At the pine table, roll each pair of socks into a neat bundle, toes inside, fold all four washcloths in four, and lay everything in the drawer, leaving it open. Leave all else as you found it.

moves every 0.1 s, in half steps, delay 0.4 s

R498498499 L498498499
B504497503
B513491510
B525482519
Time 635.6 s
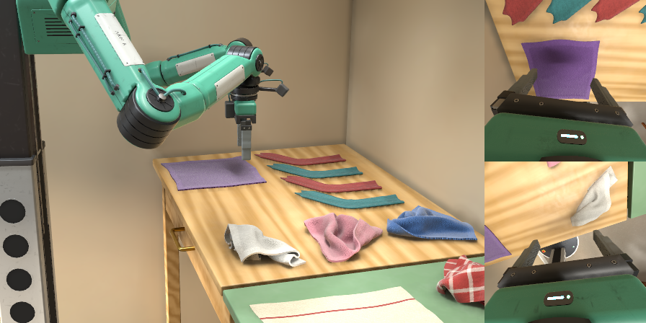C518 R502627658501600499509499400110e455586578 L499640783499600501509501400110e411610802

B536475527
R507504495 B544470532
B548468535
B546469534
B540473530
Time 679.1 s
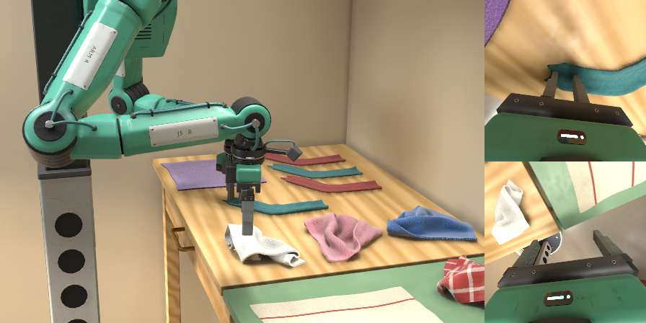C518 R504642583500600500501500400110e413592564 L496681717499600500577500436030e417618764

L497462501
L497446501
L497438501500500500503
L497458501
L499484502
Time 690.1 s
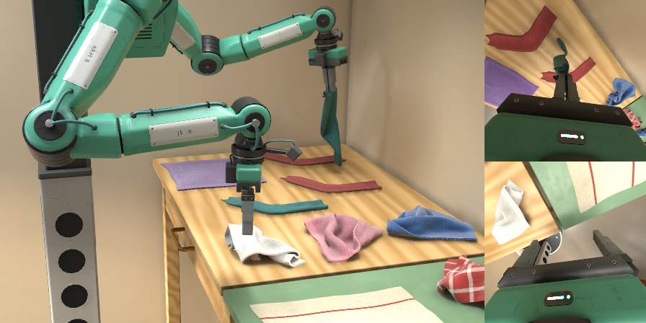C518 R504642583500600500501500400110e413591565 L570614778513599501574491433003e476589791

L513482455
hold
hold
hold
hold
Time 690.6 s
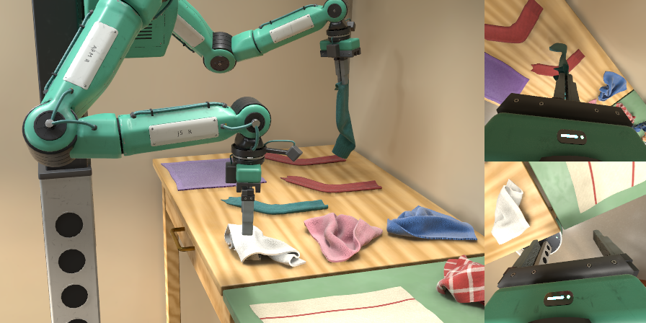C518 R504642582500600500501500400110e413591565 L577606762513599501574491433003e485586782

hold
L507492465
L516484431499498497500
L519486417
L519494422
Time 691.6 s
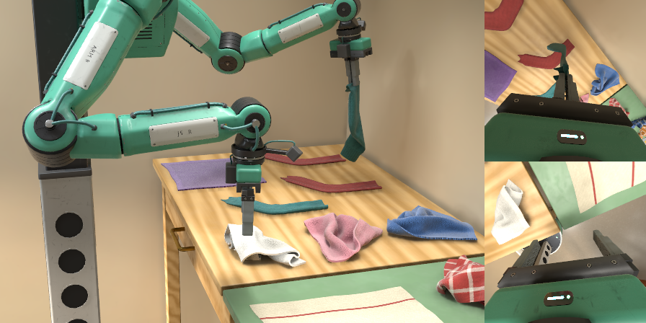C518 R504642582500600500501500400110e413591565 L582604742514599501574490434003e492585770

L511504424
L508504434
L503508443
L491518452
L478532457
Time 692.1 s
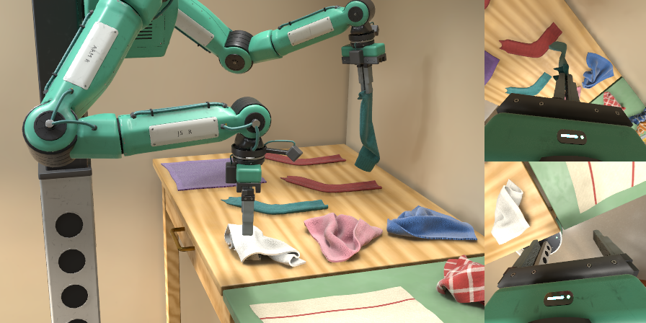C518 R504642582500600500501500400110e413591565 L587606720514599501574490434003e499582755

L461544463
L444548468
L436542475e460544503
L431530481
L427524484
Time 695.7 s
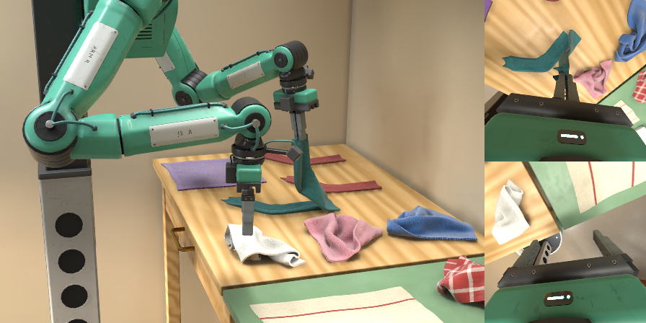C518 R504642583500600500501500400110e413592565 L537633695514599502574490434003e463610752

L464536504496500500500
L464538508492500498500e459510526
L467538512493500496500
L467538514493502496500
L467538516491502495500
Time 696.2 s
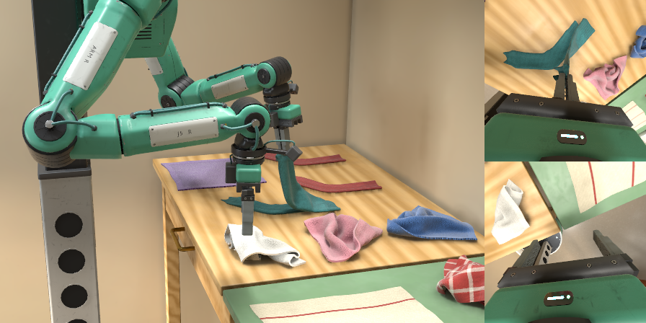C518 R504642583500600500501500400110e413592565 L527643695514599500574489434003e453614754

L467538519491500495500
L469538520494500499500
L469538520496500500500
L468538522496500503500
L469536524496500503500
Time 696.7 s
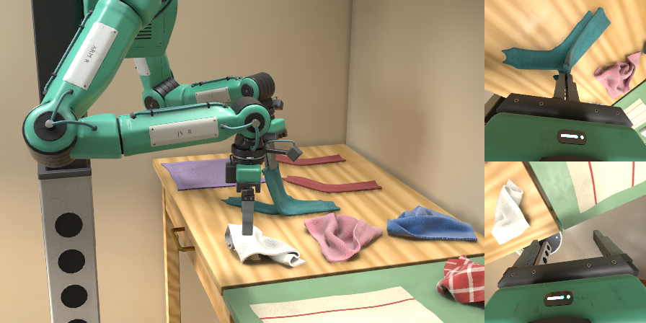C518 R504642583500600500501500400110e413591565 L519654699518598493573482434003e440617762

L469536524498500504500
L470534527498500504500
L468534526499500506500e477496526
L468534526501500507500
L468532526506502510500
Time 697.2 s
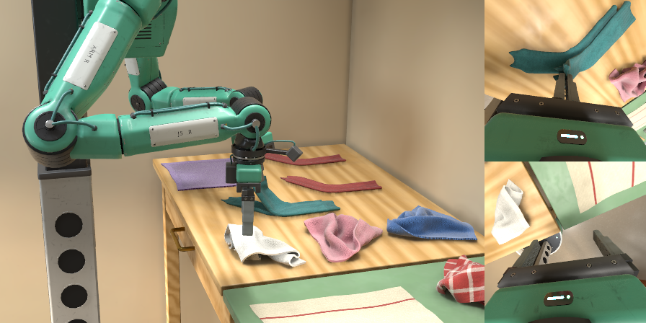C518 R504642583500600500501500400110e413592565 L511664704516598490573482435003e430617768

L467532528511502513500
L467532528514500516500
L468528526512500516500
L480516517509500509500
hold
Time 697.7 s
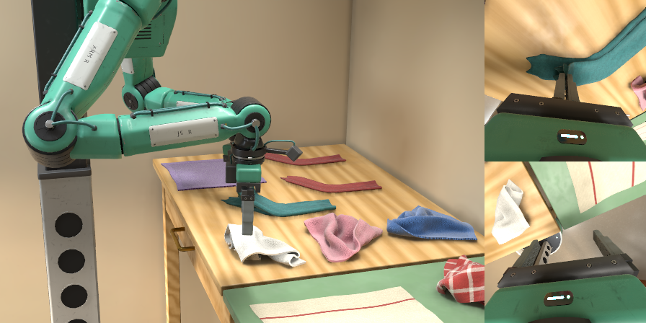C518 R504642583500600500501500400110e413592564 L503673711507600494574490433003e426616772

L497500501
hold
hold
hold
L494506499
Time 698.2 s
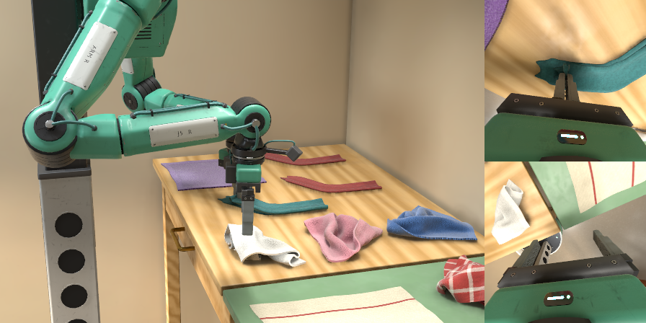C518 R504642583500600500501500400110e413592564 L499678715500600500574500433003e426616772

L491514500500500500510
L490512502500500500504
L490506502
L492502502
L491498504500500500517
L492498507
L492498507500500500511
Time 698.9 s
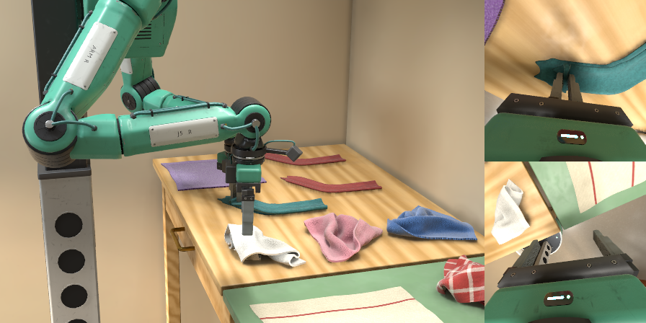C518 R504642583500600500501500400110e413592564 L497680715500600500574500433005e425616772

L492498507
L491500509498500499507
L491500509
L489498508
L489488508
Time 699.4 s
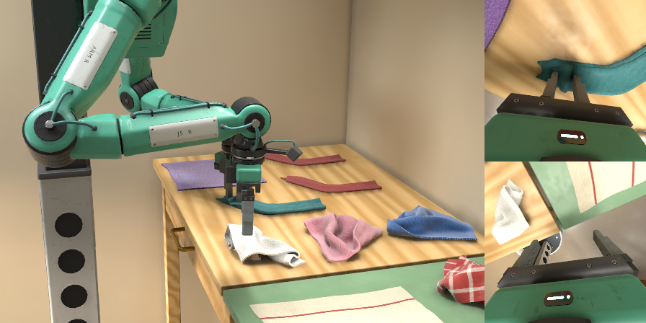C518 R504642583500600500501500400110e413592564 L495680716500600500574501433030e423616773

L490476510
L490466510
L491462509e499494515
L493474505
L496490503
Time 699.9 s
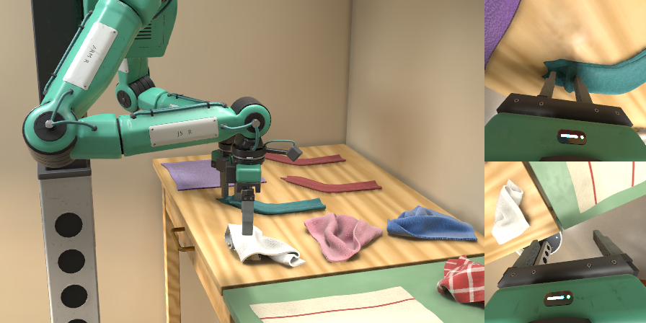C518 R504642583500600500501500400110e413592564 L493678718500600500574500433037e421615775

hold
hold
L493506510499498497497
L486514518496496495495
L483516520493494492500
L485516515493496492500
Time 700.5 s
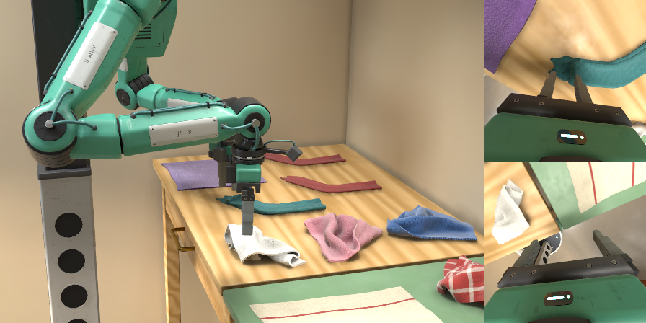C518 R504642583500600500501500400110e413592564 L492673719500600500574500433037e420614778

L491516509495498493500
L496516503497498496500
L500514500
L500514500
L497514501
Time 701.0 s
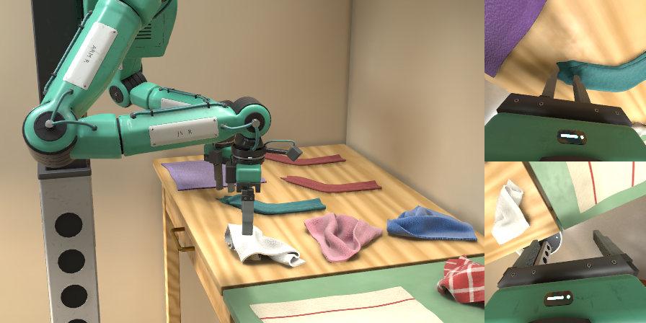C518 R504642583500600500501500400110e413592565 L489676722505600495576493436032e413612782

L497512501
hold
hold
hold
L499500502
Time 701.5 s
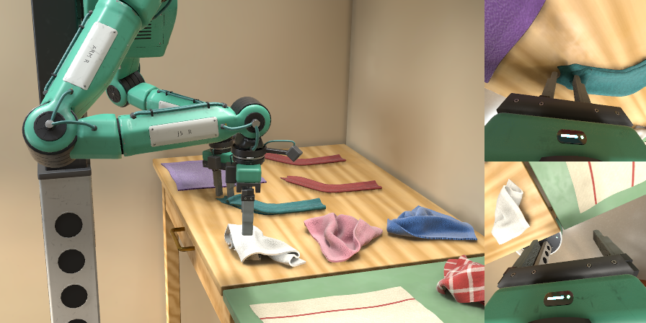C518 R504642583500600500501500400110e413592565 L489681723506600495577492436032e412613781

L499502502
L498504499
L498504499
L497504501500500500494
hold
hold
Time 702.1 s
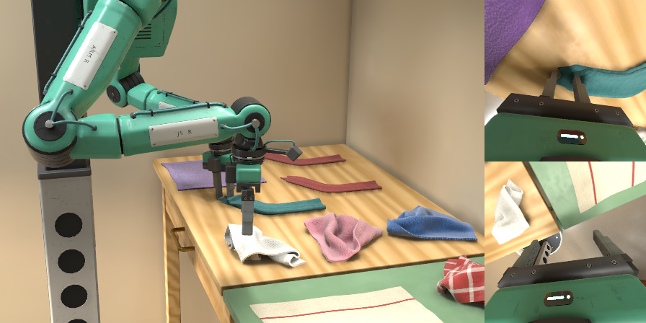C518 R504642583500600500501500400110e413592565 L489681723506600495577492436032e412613781

hold
L499504502500500500495
hold
L497504501500500500495
hold
L497504501500500500497
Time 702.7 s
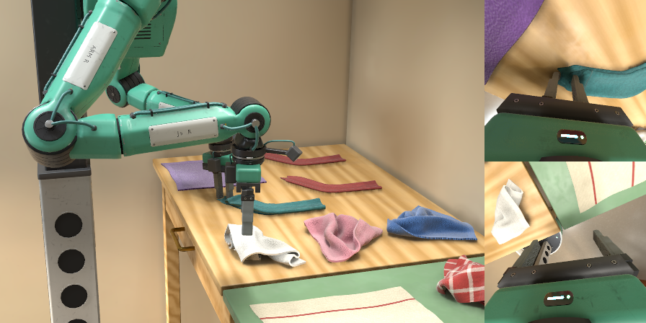C518 R504642583500600500501500400110e413592565 L489682723506600495577492436027e412613781

hold
L496504503500500500495
hold
hold
hold
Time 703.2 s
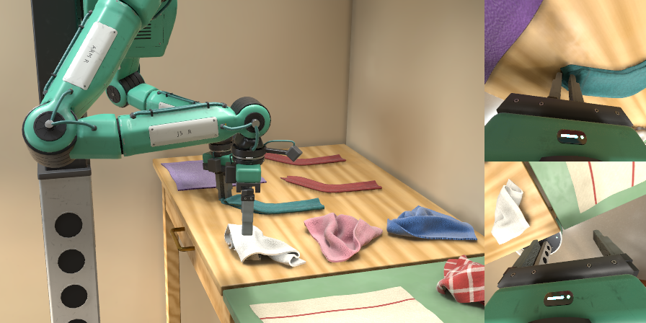C518 R504642583500600500501500400110e413592565 L489682722507600494577491436014e412613781

L496504503502500501497
hold
L496504503501500503503
hold
L496504503500500500497
hold
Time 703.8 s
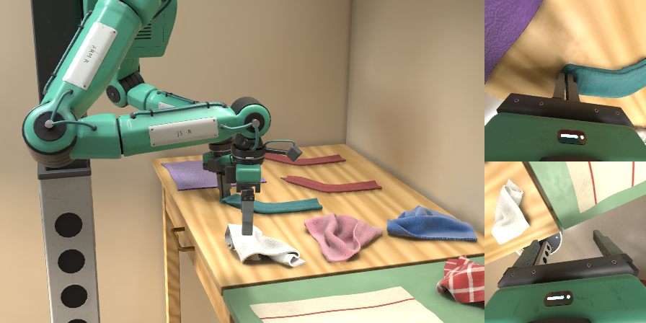C518 R504642583500600500501500400110e413592565 L489682722507600495577491436004e412613781

hold
hold
hold
L497504501500500500504
hold
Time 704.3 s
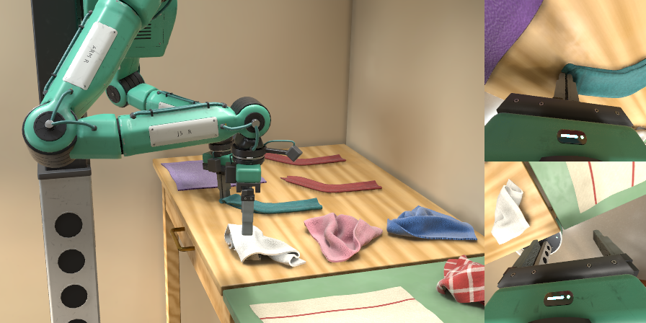C518 R504642583500600500501500400110e413592565 L489682722507600494577491436002e412613781

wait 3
L496492503503500506500
L496480503508500511500
L500476500509500509500
L500476500509500509500
L501478498511500513500
L503480495512500516500
L509482491512500516500
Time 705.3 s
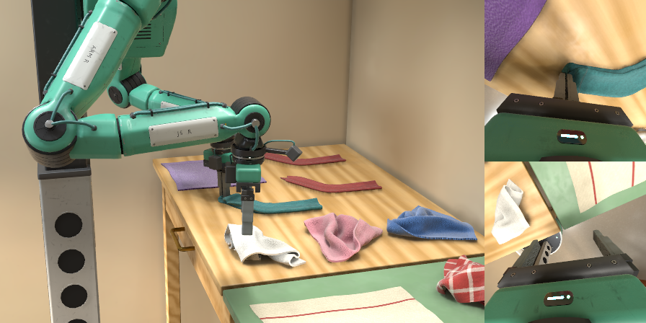C518 R504642583500600500501500400110e413592565 L489679723502600498577497436002e414613780

L513484489512500516500
L514488487514500516500
L514492487514500516500
L516494486513500514500
L516496486513500514500
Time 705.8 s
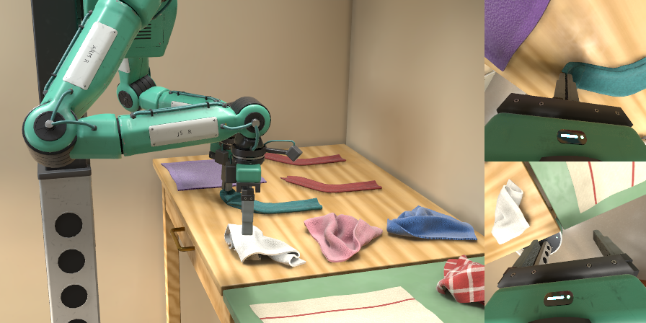C518 R504642583500600500501500400110e413592564 L491674721490599508576513437002e422615775

L517498484512500516500
L517498484512500516500
L516502486513500514500
L514508487513500514500
L514514487511502513500e547492471
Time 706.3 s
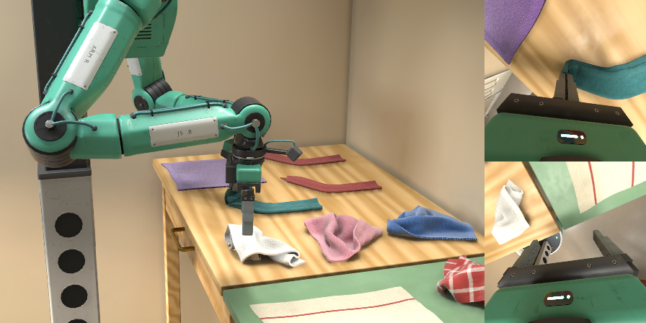C518 R504642583500600500501500400110e413592564 L496672717474594521573534440002e437617763

L511518488510502512500e551488480
L507512495507500508500e535490489
hold
hold
hold
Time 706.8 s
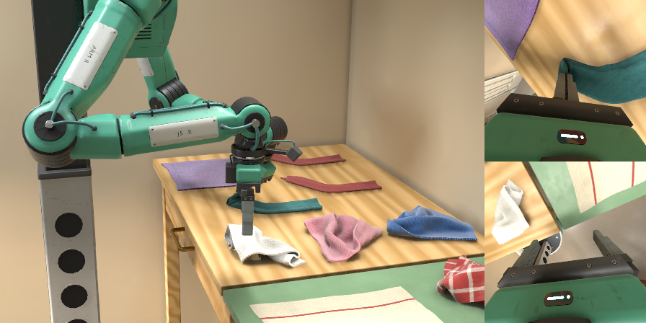C518 R504642582500600500501500400110e413592565 L500675713462587532567549444002e450615754

hold
L503502495496500498500
L507506490494500494500
L506506492495500493500
L505506496495500493500
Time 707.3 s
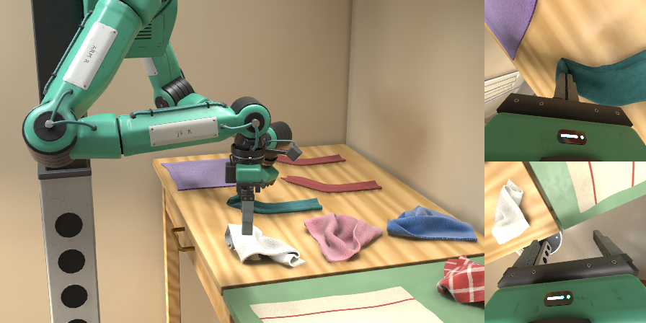C518 R504642583500600500501500400110e413591565 L501675713461586533566551445002e452615754

L504508497496500495500
L504508497496500495500
L501508498
L500508500497500496500
L500506500
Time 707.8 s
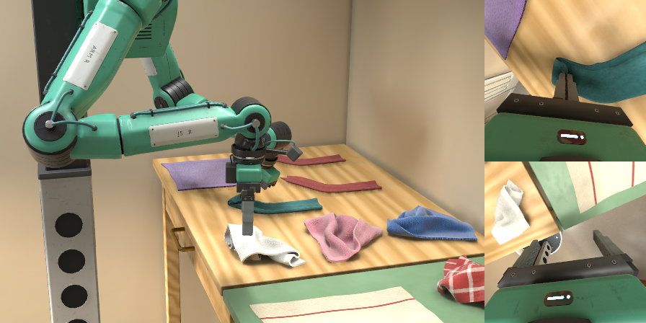C518 R504642583500600500501500400110e413592565 L503677711465589529568545443002e451615754

hold
L497500501
hold
hold
hold
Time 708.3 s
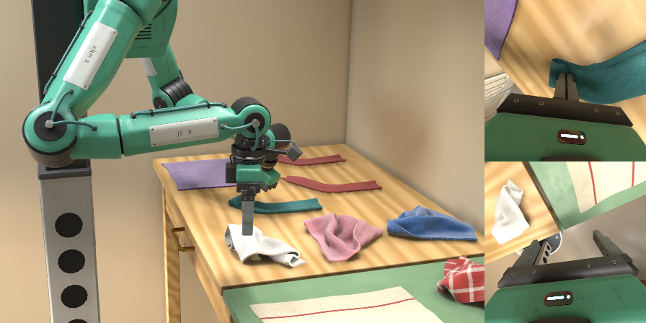C518 R504642583500600500501500400110e413592565 L503679710467591527570542442002e450615754

L497498501500500500510
L497498501500500500506
hold
L499500502
L499500502500500500507
L499498502
L501494498498500499504
L507486495
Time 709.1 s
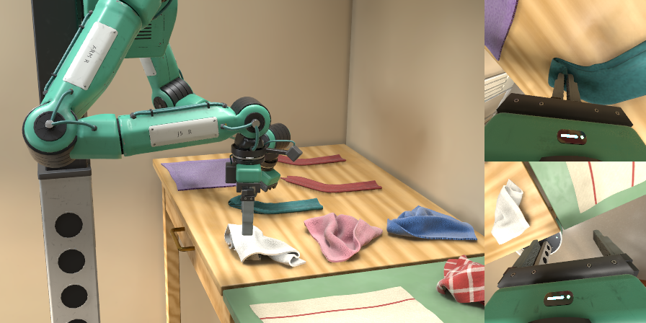C518 R504642583500600500501500400110e413592565 L503679710467591527569543442007e450615754

L511476492501500498503
L512470490
L509468491497500496507
L502472496489500487500
L494476503483498480508
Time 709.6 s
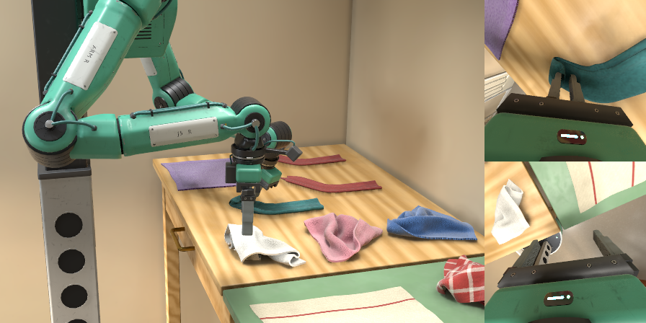C518 R504642583500600500501500400110e413592565 L505677709467591527570542442020e451615753

L490478510482498479500
L487480511482500479507
L484482512481500476500e452502552
L481484515481500476508
L475486521482500479500
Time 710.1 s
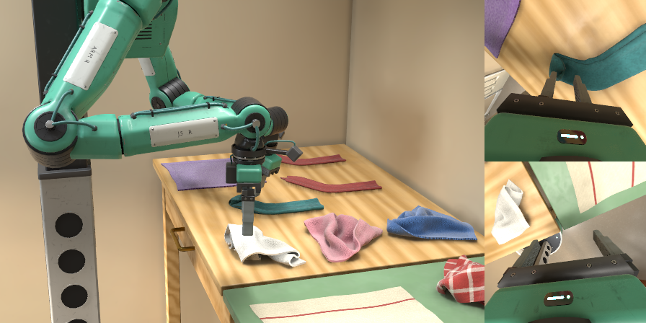C518 R504642583500600500501500400110e413592565 L506669708479596517574527439035e446616759

L475488521484500483500
L484492512
L495498504497500496500
L500500500
hold
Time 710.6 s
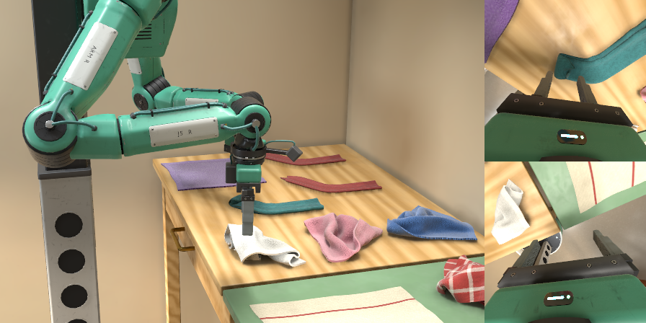C518 R504642583500600500501500400110e413592564 L501666713499600501577502436050e431616772

L497502501498500499495
L491510504493500492500
L487518507489500487495
L487522507487500486495
L490522506490500485495
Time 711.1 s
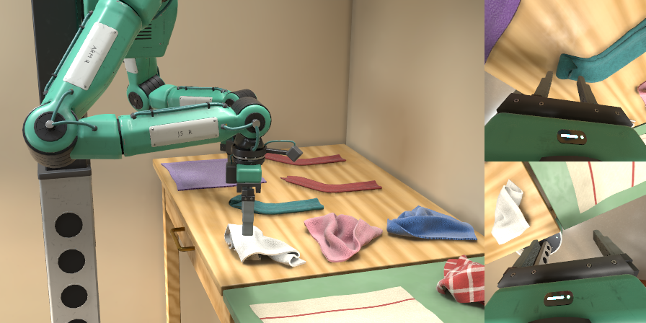C518 R504642582500600500501500400110e413592564 L500665713500600500577500436050e429615773

L493522505490500485495
L495522502489500487495
L496522503493500492495
L499522502
L500520500500500500500
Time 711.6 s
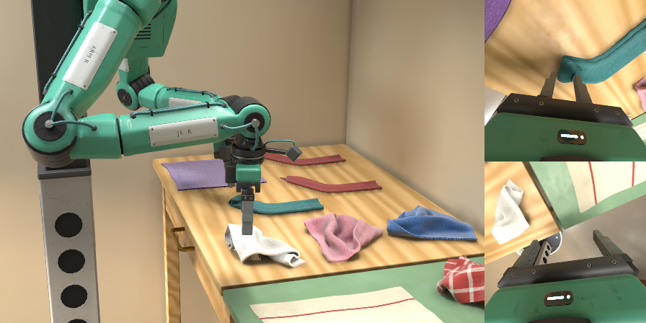C518 R504642583500600500501500400110e413592564 L498672714513599489576483437035e419614779

L501520498
L500520500
L500518500
hold
hold
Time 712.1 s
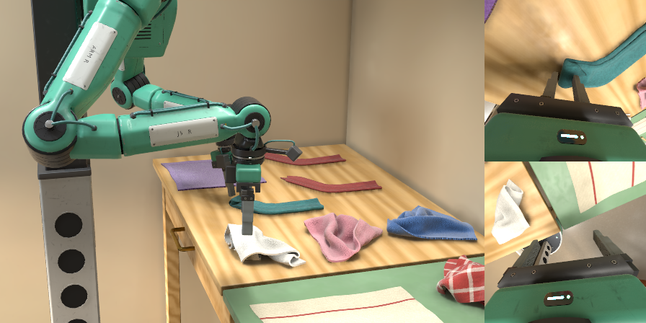C518 R504642583500600500501500400110e413592564 L498678714516598487575479438030e417614779

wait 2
L497500501
L497502501
L498502499
L500502500
L500504500500500500495
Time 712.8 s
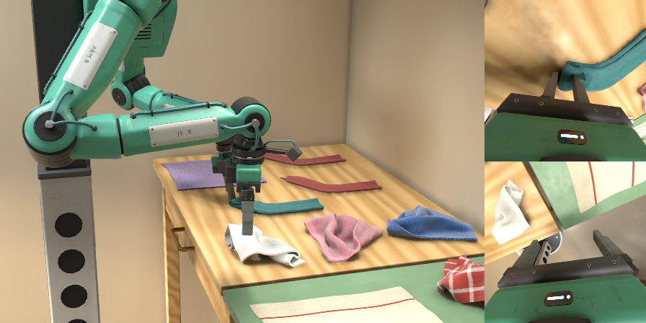C518 R504642583500600500501500400110e413592564 L498680714516598487575479438030e417614778

L500504500
hold
L497504501
hold
hold
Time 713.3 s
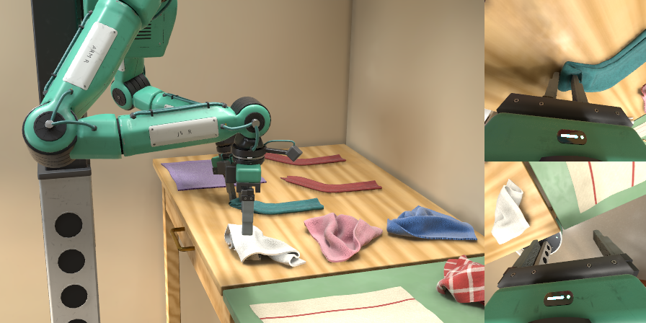C518 R504642583500600500501500400110e413592564 L498681714516598486575479438025e417614778

hold
hold
hold
hold
L497504501
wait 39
L497506501500500500495
L497504501
L496504503502500501497
L496506503
L496506503501500503495
hold
L496506503502500501495
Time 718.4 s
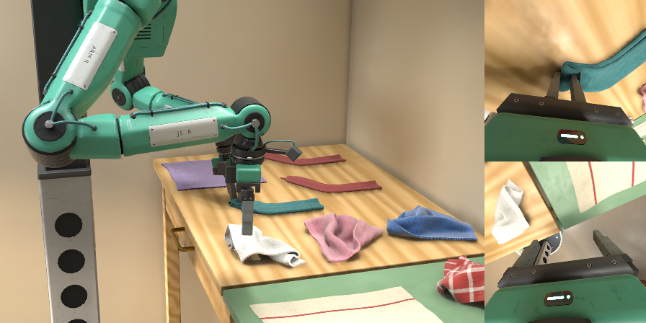C518 R504642583500600500501500400110e413592564 L499681714517598486575478438018e417614778

hold
L495506504500500500497
hold
L495506504501500503497
hold
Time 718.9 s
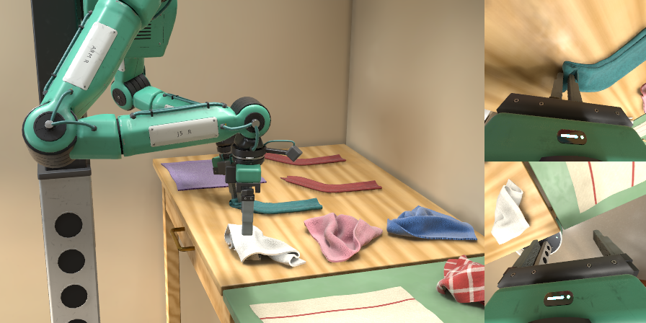C518 R504642583500600500501500400110e413592564 L499681713517598487575479438010e417614777

L496506503
hold
hold
hold
L496494503507500508500
